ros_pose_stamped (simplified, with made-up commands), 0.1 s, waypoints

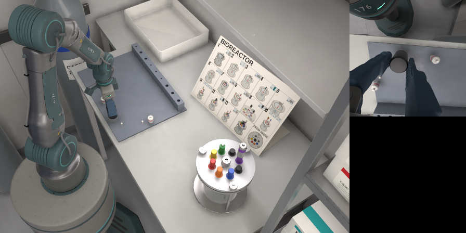R 365 69 81, -1 0 -100, 61 80 0, 39. Base. Camera -247 -668 1223, 50 34 -80, 56 -83 0
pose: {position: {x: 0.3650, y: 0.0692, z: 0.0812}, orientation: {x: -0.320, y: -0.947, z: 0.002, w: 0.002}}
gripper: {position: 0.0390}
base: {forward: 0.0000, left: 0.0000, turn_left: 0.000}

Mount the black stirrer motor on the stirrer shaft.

pose: {position: {x: 0.3658, y: 0.0646, z: 0.0937}, orientation: {x: -0.316, y: -0.949, z: 0.001, w: 0.001}}
gripper: {position: 0.0278}
base: {forward: 0.0000, left: 0.0002, turn_left: 0.000}
